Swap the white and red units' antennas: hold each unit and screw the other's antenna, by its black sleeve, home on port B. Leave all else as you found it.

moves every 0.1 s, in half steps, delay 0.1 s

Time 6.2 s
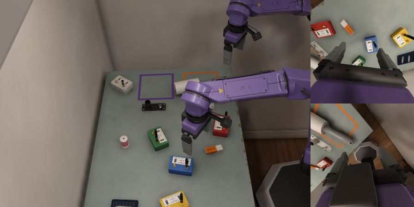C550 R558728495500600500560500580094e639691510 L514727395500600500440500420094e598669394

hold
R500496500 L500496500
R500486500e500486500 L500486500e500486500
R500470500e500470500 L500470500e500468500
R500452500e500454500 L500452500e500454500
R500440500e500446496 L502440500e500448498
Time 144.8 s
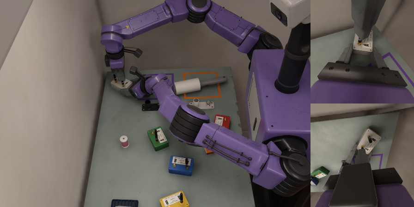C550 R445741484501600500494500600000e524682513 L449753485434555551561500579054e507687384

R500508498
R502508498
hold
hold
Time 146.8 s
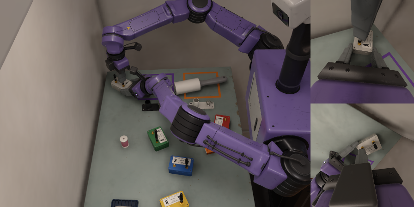C550 R446742484499600500442500582000e524682513 L449753485434554551561500579054e507688384

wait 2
R500536500
R500540500500498498500
R500542500500496498500
R500542502500488498500
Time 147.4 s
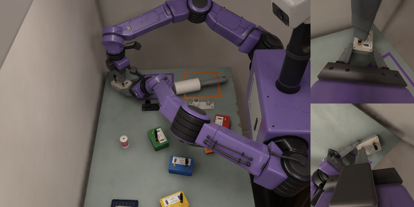C550 R446742484499600500439500579000e524682513 L449753485434554551561500579054e507688384

R500542502500454496500
R500542502502416496500
R500542502502394496500
R500542502502398496500
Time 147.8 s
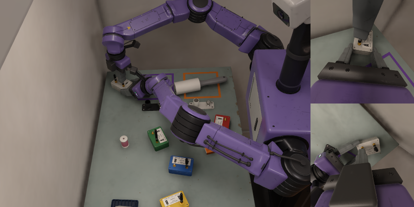C550 R446742484499600500423499564000e524682514 L449753485433554551561500579054e507688384

R500542502500430496500
R500542502500464496500
hold
hold
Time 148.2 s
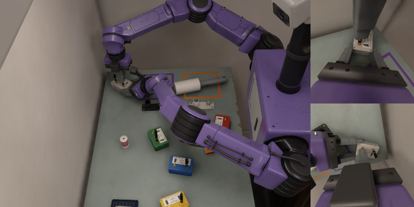C550 R446742484499600500403499523000e524682513 L449753485433554551561500579054e507688384

hold
R500530502
R500518502
R500504502
R500494502500504498520
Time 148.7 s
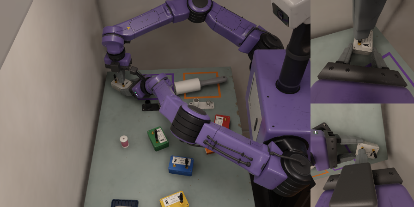C550 R446742484500600500402500521000e524682513 L449753485433554551561500579054e507688384

R500492502500534500500
R500492500500570500500
R500494498500596500500
R500498498502606500500
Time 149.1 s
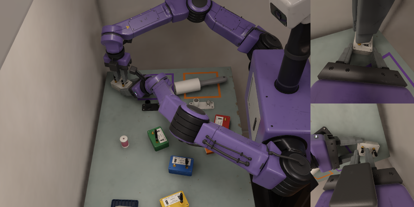C550 R446741484500600500408500538020e524681513 L449753485434555551561500579054e507687384

R500500500502606500500
R500502500500606500500
R502500500500606500500
R502502500500602500500
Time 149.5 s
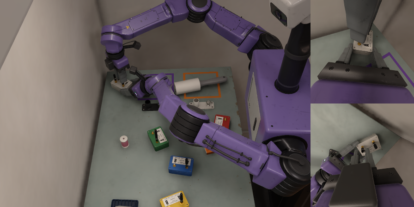C550 R445740484500600500448500586020e524681513 L449753485434555551561500579054e507687384

R500510500500572500500
R500522500
R500528500
R502526500500502500500
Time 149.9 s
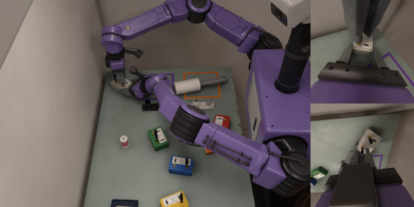C550 R445742484500600500493500600020e524682514 L449753485434555551561500579054e507687384

R500520500
R500514498
R500510500
hold
